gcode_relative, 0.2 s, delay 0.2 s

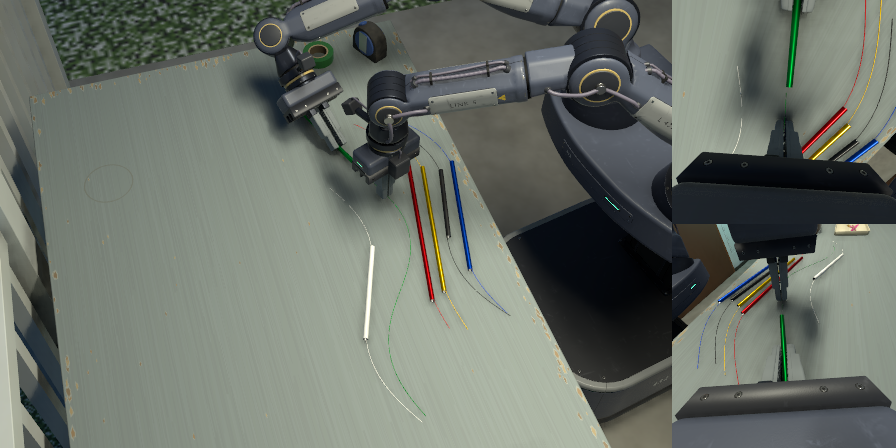R 599 -248 20, -15 83 -54, 98 18 0, 8. L 574 -107 21, 0 0 -100, -98 -18 0, 1. Camera 1057 714 1196, -25 -54 -80, -90 44 -2

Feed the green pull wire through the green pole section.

T1 G91 G1 X0.6 Y3.9 Z-0.4 A0.0 B0.0 C0.0 S7.5
T2 G91 G1 X0.0 Y0.0 Z0.0 A0.0 B0.0 C0.0 S5.0
